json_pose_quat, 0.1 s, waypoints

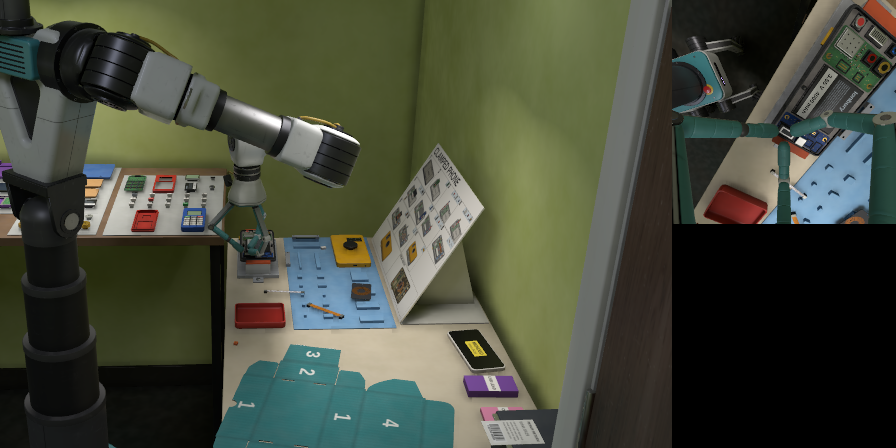R 427 -142 834, 1 0 -100, 68 -73 1, 16, tips 0 -14 168, 13 7 168, -12 7 168. Base. Camera -912 -1261 1677, 77 50 -39, 56 -82 4
{"arm": {"position": [0.427, -0.142, 0.834], "rotation": [0.002, 0.931, 0.366, 0.002], "gripper": 0.016, "thumb": [0.000, -0.014, 0.168], "index": [0.013, 0.007, 0.168], "middle": [-0.012, 0.007, 0.168]}, "base": [0.000, 0.000, 0.000]}

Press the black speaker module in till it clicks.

{"arm": {"position": [0.430, -0.145, 0.834], "gripper": 0.003, "thumb": [0.000, -0.007, 0.168], "index": [0.006, 0.004, 0.168], "middle": [-0.006, 0.004, 0.168]}}
